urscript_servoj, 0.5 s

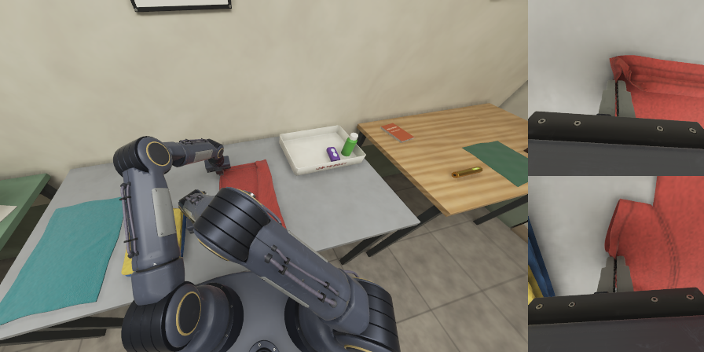R joints -70 73 -24 80 17 47 30, 333 219 15, 0 1 -100, 27 -96 -1, 2. L joints 4 58 5 71 -43 42 42, 649 226 16, 26 7 -96, 27 -96 0, 2. Torso joints 499. Base. Head 0 50. Camera 50 2 708, 64 0 -77, 0 -100 0
servoj([-1.2263, 1.2720, -0.4128, 1.3985, 0.2989, 0.8265, 0.5238]) # right
rq_move(250) # right
servoj([0.0751, 1.0063, 0.0922, 1.2438, -0.7571, 0.7310, 0.7262]) # left
rq_move(250) # left
set_torso([0.499])
set_base([0.000, 0.000, 0.0000])
set_head([0.0011, 0.8722])

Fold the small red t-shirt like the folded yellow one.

servoj([-1.2325, 1.2787, -0.4138, 1.3762, 0.2968, 0.8490, 0.5366]) # right
rq_move(199) # right
servoj([0.0746, 1.0085, 0.0919, 1.2428, -0.7573, 0.7299, 0.7266]) # left
rq_move(255) # left
set_base([0.000, 0.000, -0.0002])
set_head([0.0024, 0.8696])
